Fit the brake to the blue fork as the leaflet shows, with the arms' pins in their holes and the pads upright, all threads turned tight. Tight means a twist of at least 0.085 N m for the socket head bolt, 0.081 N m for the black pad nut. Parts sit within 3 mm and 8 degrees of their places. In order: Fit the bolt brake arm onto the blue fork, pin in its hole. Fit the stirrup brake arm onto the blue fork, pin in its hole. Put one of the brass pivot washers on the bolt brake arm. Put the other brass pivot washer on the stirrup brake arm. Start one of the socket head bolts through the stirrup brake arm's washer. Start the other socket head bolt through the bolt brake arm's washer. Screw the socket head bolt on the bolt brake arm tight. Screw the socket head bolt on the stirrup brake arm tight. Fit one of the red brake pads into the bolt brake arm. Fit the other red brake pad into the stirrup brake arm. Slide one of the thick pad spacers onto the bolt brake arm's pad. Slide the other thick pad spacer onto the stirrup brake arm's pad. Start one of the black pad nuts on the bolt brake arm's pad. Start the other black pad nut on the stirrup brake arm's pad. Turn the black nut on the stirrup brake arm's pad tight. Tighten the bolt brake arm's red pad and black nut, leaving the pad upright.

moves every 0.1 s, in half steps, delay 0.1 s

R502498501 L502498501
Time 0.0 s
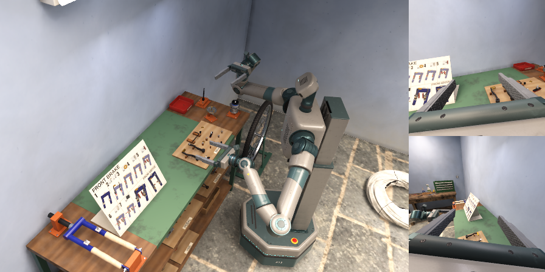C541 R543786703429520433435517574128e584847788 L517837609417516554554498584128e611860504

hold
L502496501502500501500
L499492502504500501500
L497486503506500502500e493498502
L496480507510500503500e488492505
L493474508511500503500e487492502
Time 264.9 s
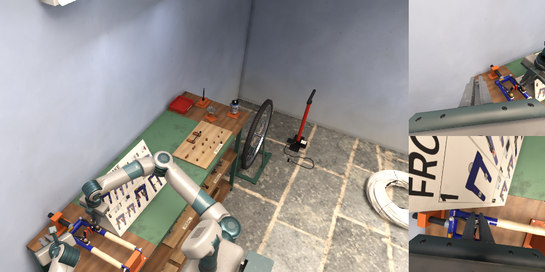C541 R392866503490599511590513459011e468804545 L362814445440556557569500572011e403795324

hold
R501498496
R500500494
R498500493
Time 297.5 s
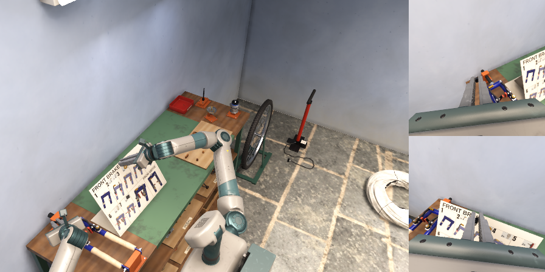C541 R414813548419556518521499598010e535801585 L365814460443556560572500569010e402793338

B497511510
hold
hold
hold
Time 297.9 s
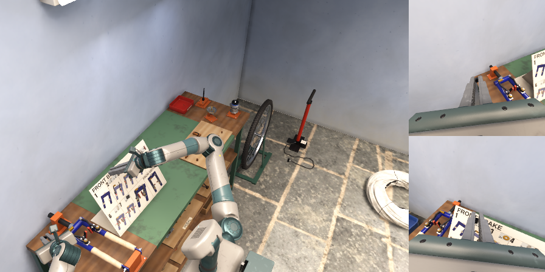C541 R408814538418556515518499598010e527802578 L362814448440556558570500572010e403792326

hold
hold
hold
hold
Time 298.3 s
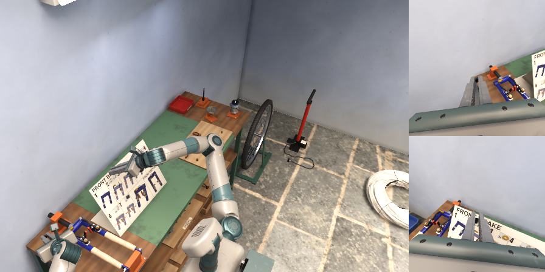C541 R408814538418556515517500598010e527801578 L362814448440556557569500572010e403793326

R502500499498502499500
R501504484486516498500
R500512466470534495500
R498520445453556490500
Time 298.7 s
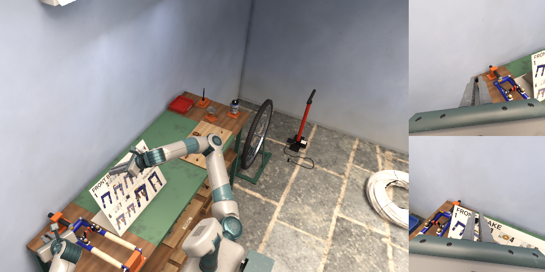C541 R408814538419557515520502598010e526801578 L362814448440556557569500572010e403793326

R497526432441570488500
R498530422433578486500e393450440
R500532418431582486500e398454438
R500532416429584485500e402462437
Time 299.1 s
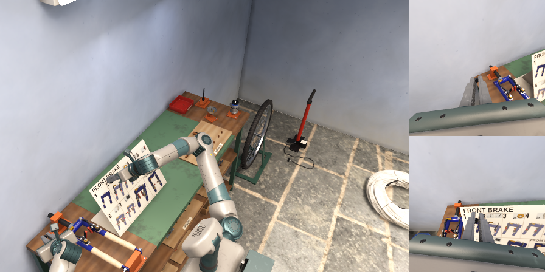C541 R407818527430567523554529579010e511794571 L362814448440556557569500572010e403793326

R500532416429584487500e409476441
R499534414429582487500
R496540417431580487500
R487560425435574487500
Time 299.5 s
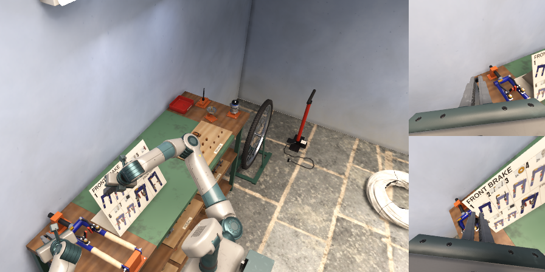C541 R406824513448583522585546527010e495789561 L362814448440556557569500572010e403793326

R476582441445564490500
R466604469462542493500
R458614494
R461610513494506500500
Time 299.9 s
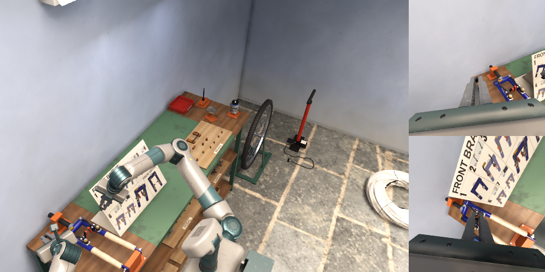C541 R402837502461591510588541477010e485794556 L362814448440556558569500572010e403793326

R464598516e481558509
R472582517e488544507
R476570516e490538505
R481560515e490540505
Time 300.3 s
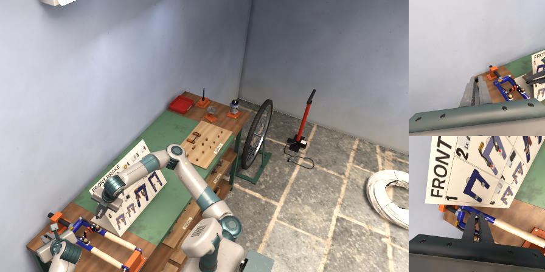C541 R396855504461592509588540474010e481805558 L362814448440556558569500572010e403793326

R483552514
R490536512
hold
hold
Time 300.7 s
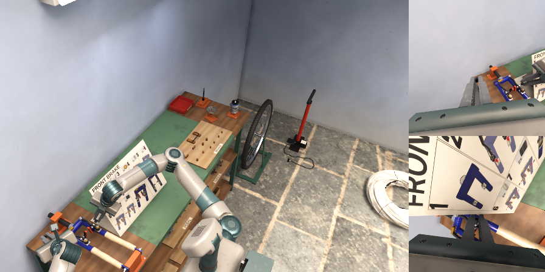C541 R392865506461592509588540474010e480811559 L362814448440556558569500572010e403793326

hold
hold
hold
R501498496500502500500
R500498494
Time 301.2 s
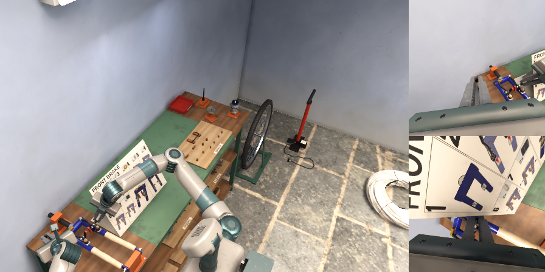C541 R392866507461592509588540474010e480811559 L362814448440556558569500572010e403793326

R500500492502502501500
R500500494
hold
hold
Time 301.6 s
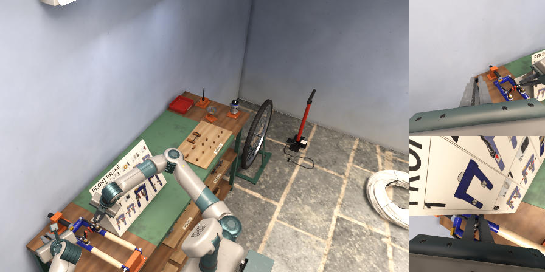C541 R392866506461592510587540473010e479811558 L362814448440556558569500572010e403793326

hold
R502498499
R501498496501500498500
R502498494
R500498494
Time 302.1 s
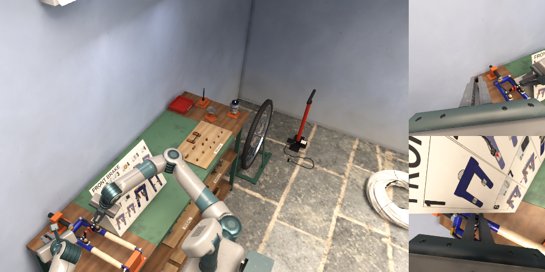C541 R391866505461592510588540473010e478811558 L362814448440556558569500572010e403793326

R502500494
R501500496
R501498496
hold
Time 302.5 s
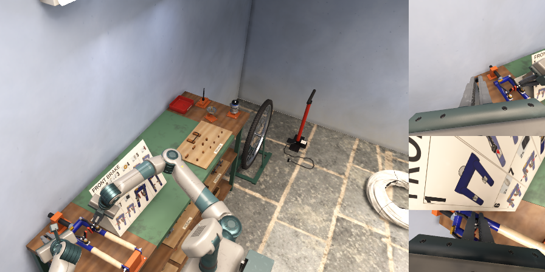C541 R391866504462592510588540473010e477811557 L362814448440556558569500572010e403793326

hold
hold
hold
L507512506503504489500
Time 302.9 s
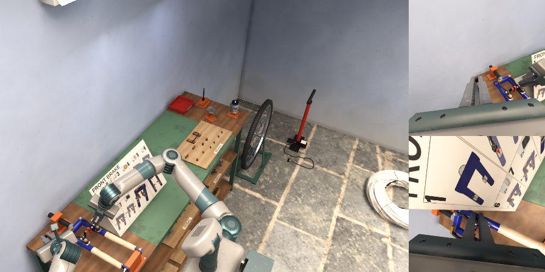C541 R391866504462592510588540473010e477811557 L362814448440556558569500572010e403793326

L512526516510508474500
R502498501 L517544526516512455500
L519554533519516443500
R504498501 L523562536522520435500
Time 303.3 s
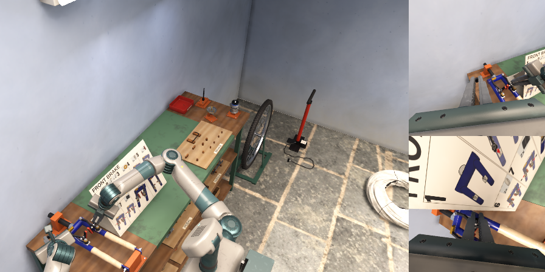C541 R391866504462592510588540473010e477811557 L364819451453562563571484568010e402796326

L526564539524520434500
L526564539525520432500
L528560540525520432500
L526558539525520432500
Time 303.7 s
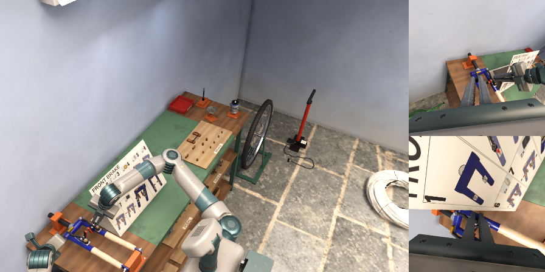C541 R391866504462592510588540473010e477811557 L368831458487565575565448556010e398806327

L526556539525520432500
L524556539525520432500
L524556537523520430500
L523558536523520430500
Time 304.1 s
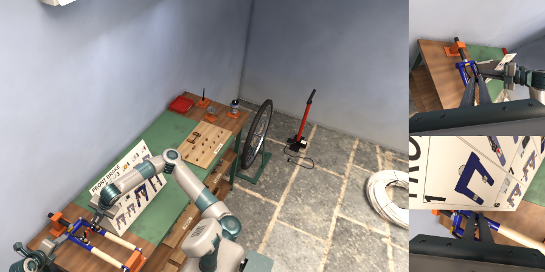C541 R391866504462592510588540473010e477811557 L371841464521552583543419540010e393821331

L523560534525520432500
L520570529522516442500
L516578524518512453500
L510578516511508470500e498576535
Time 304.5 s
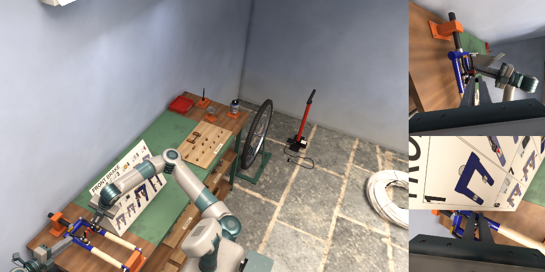C541 R391866504462592510588540473010e477811557 L375852470546527584511404525010e389840340

L506568508
L506544502
L504522499
hold
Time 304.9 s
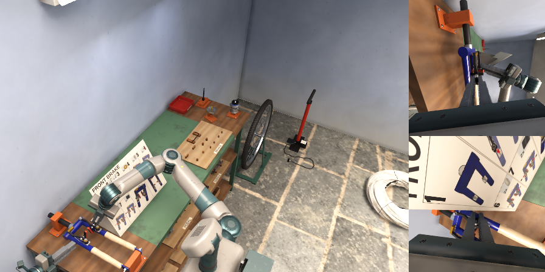C541 R391866504462592510588540473010e477811557 L375863471551519584502402521010e389851343

L502500501498500501500
R502498501
hold
L503496503
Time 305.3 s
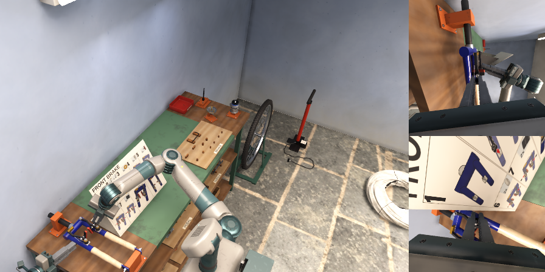C541 R391866504462592510588540473010e477811557 L375864471550520584503402522010e389851343

L509498511
R503498503 L513498521
L517500526
L516502524502500501500
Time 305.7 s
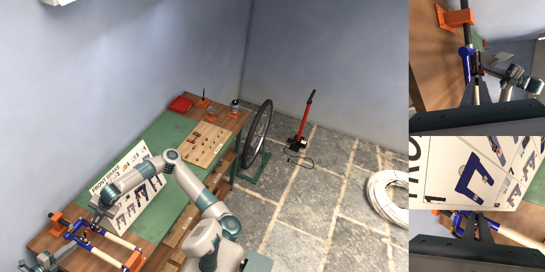C541 R391866504462592510588540473010e477811557 L376864473550520584503402522010e389851344

L513500519
L509500511
hold
hold
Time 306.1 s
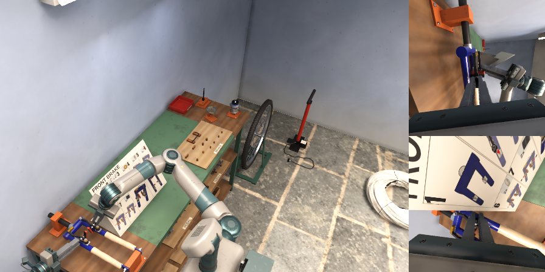C541 R391866504462592510588540473010e477811557 L378864476550520584503402521010e388852346

hold
L504500501
L505500504498500499500
L507500506
L507500506
L507500506
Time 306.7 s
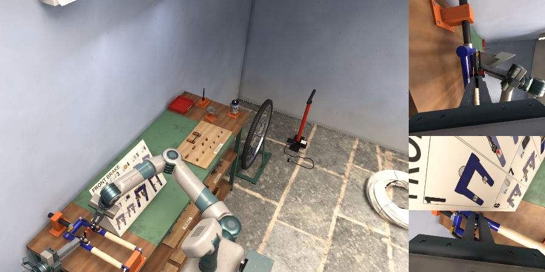C541 R391866504462592510588540473010e477811557 L378865476550520584503402522010e388852346

L507500506
hold
L505500504
hold
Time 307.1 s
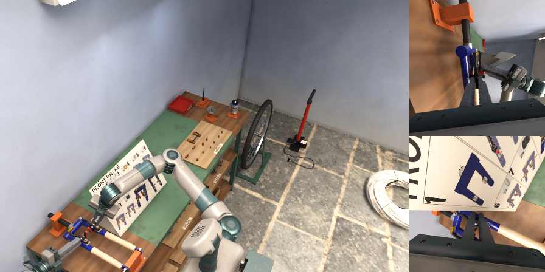C541 R391866504462592510588540473010e477811557 L379865477550520584502402522010e388852347

hold
hold
R504498501500500500510 L505500504500502500500
R504494501 L505500504501502498500
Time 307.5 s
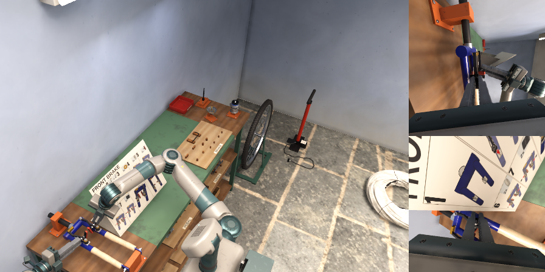C541 R391866504462592510588540473010e477811557 L379865477550520584502402521010e388852347

R511476497 L506500502506498495500
R519454493500498500500 L504502501512494493500
R519436479505484497500 L504502499517492491500
R515432465511464493503 L503502497519492491500
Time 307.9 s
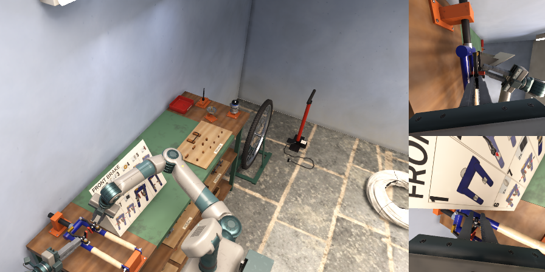C541 R392863504462592510588540473020e478809557 L379865477550516585500402518010e389855346

R504442459521436487500 L503502497520492489500
R496456463526414483500 L501502496517492491500
R493468469531400480500 L501500496512494493500
R492472472533394481505e471482464 L501500498
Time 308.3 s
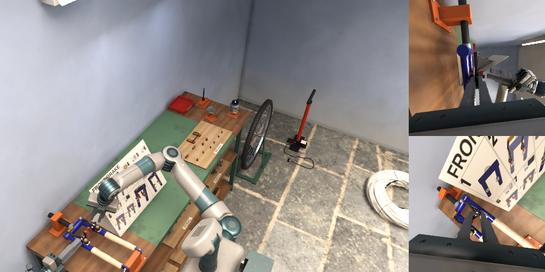C541 R393853498465593508594535506023e476803553 L379866477546503589493400507010e392863344

R491476474532392483500e473484465
R490480478532390485500
R487486479528388490500
R485490479525388493506
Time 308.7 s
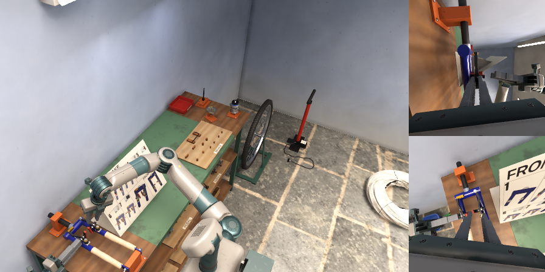C541 R391849493472596506573518566028e471800547 L379866477545499589492400504010e392865343

R484498483520388498500
R486504483516388501503
R486512485509388505500
R485516487504390507504
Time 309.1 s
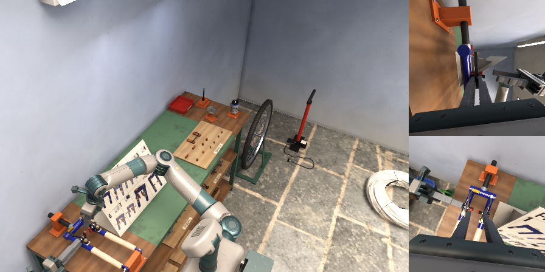C541 R388848490473596500515505599037e469802545 L379866477545499589492400504010e392865343

R485520487500390508500
R487522488499392510503
R489522488497394510500
R491520489497400510500
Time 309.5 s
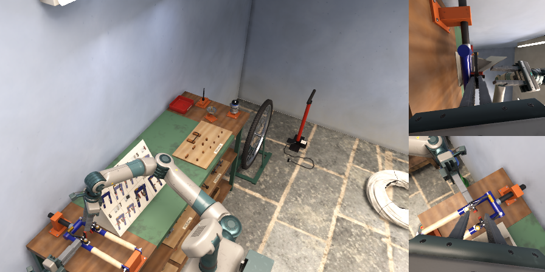C541 R385852487475595483452502587044e468811548 L379866477545499589492400504010e392865343

R492516491498416508500
R496512493498438506500
R499506496499464504500
R502502499499484502500 L504498501
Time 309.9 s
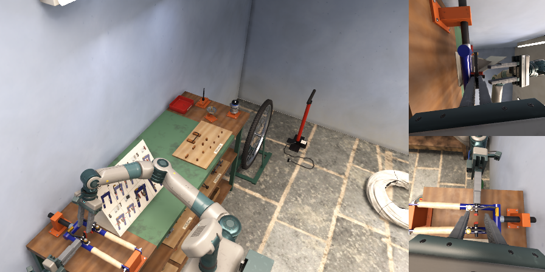C541 R384855486483594470414500551044e465818547 L379866477545499589492400504010e392865343

hold
hold
R502498501
R502500501
R500512500
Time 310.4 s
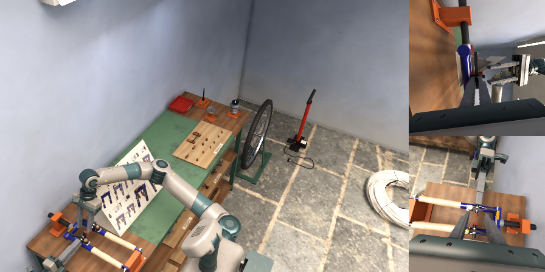C541 R383855485484594469411500545044e465819546 L379866477545500589492400504010e392865343

R501524498
R501534498
R502534499
R502528501502500501500
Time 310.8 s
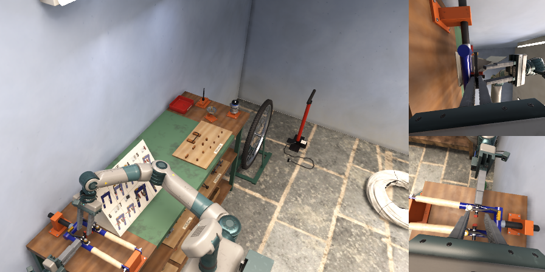C541 R383860485484594469411500545044e464821546 L379866477545500589492400504010e392865343

R504520501
R504512501
hold
hold
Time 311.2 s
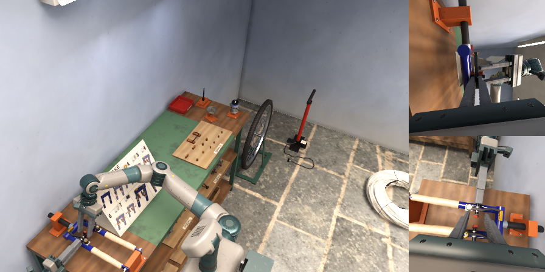C541 R383864485484594470411500545044e464823547 L379866477545500589492400504010e392865343

hold
R502498501500500500460
R502498501500500500460
R502498501500500500477
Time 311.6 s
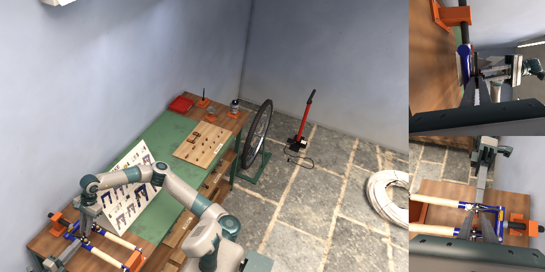C541 R383864485484594470411500545011e465823547 L379866477545500589492400504010e392865343

hold
hold
hold
L504498501521502542500
L504498501541500585500
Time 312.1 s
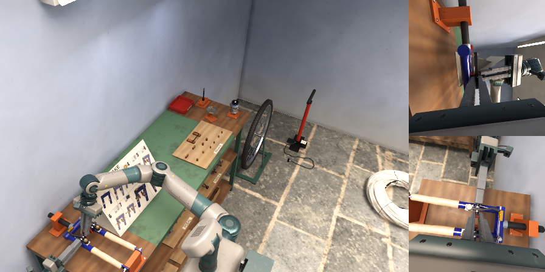C541 R383864485485594470411500545011e464823547 L379866477545500589492400503010e392865343

L504498501558500618500
L504498501562500625500e514548517
L504498501564502626500
L504498501564502626500
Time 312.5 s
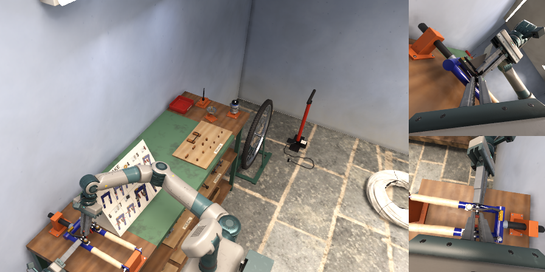C541 R383864485485594470411500545011e464823547 L379866477545501589555421473010e394871344

L504498501564502626500
L504498501564500626500e515550525
L504498501564500626500
L504498501564500628500
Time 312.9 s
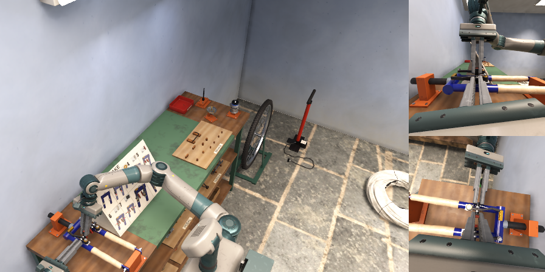C541 R383864485485594470411500545011e464823547 L379866477545500589589494455010e397880348

L504498501564502628500
L504498501564502628500
L504498501564502626500e518540537
L504498501564500626500
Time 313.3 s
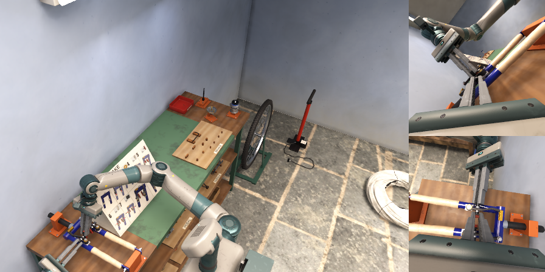C541 R383864485484594470411500545011e464823547 L379866477545500589563571468010e400888352

L504498501564500626500
L504498501562500621500
L502498501543500586500
hold
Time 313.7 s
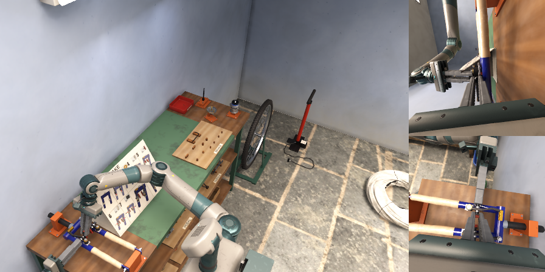C541 R383864485485594470411500545011e464823547 L379866477545500589496600502010e403894358

hold
L502498501501500502500
hold
hold
L502498501500500500510
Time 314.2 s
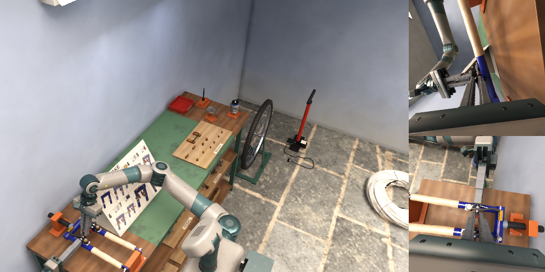C541 R383864485484594470411500545011e464823547 L379866477545500589485599507010e404896359

L502498501500500500509
hold
L504500501
L504500501498500493500
L504500501479500458500
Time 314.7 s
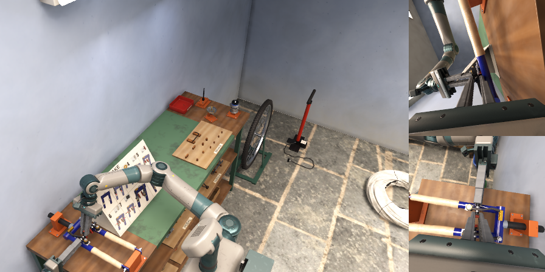C541 R383864485484594470411500545011e464823547 L379866477545500589485599507019e404896359

L504500501460500419500
L506498500444502389500e480464471
R504498499500500500500 L504498499439500377500
L506500500436502374500
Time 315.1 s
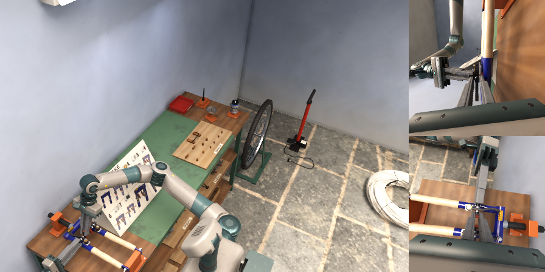C541 R383864485485594470411500545011e464823547 L379866477545500589522597489018e403893357

L506500502436502374500
L508500502436502374500
R502498501 L504498501436500374500
L502496501437500377500
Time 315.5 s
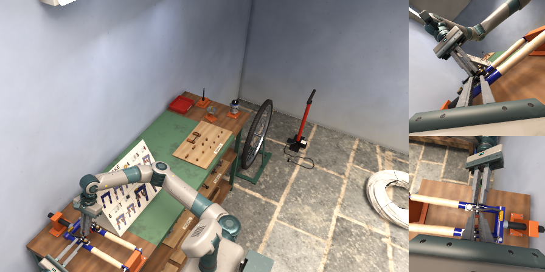C541 R383864485485594470411500545011e464823547 L379866477546500589579546460019e399886351

L500496500437500377500e481450480
L502498501437500377500
L502498501438500375500
R504498501 L502498501438500375500
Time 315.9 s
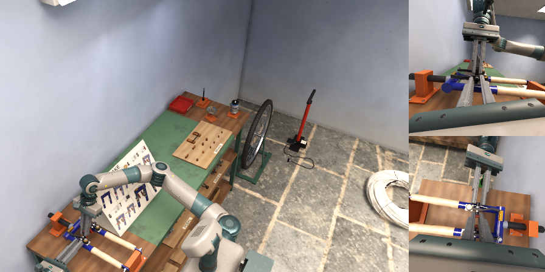C541 R383864485485594470411500545011e464823547 L379866477546500589583465457019e396878347

L502498501438500375500
L504500499435500376500
L508502500435502376500e484446491
L508502500435502376500
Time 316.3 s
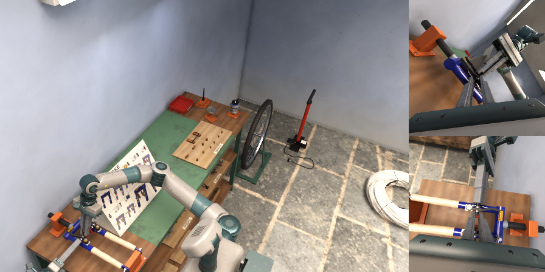C541 R383864485485594470411500545011e464823547 L378866477545499589533407483019e394870344

L506500502435500376500
L504498501435500376500
L506500502440500382500
L508502502458502416500
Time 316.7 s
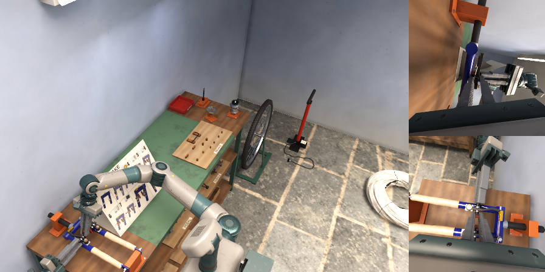C541 R383864485485594470411500545011e464823547 L379866477545500589460410520018e391861343

L508500502477502458481
hold
hold
hold
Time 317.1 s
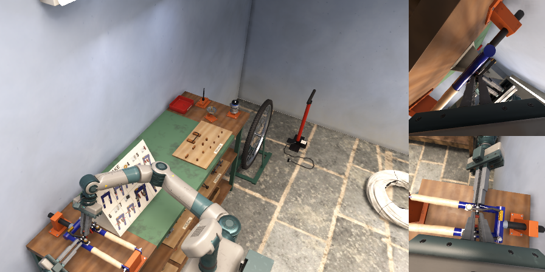C541 R383864485485594470411500545011e464823547 L379866477545500589431436535009e390857343

L504498501504500507500
L504498501521500542500
L504498501540500581500
L504498501556500611500e507542511
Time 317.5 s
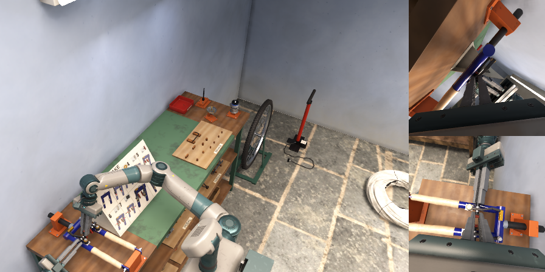C541 R383864485485594470411500545011e464823547 L379866477545500589436431532009e391858343

L504498501561500623500
L506498502562500625500
L506498502562502625500
L506498502563502623500
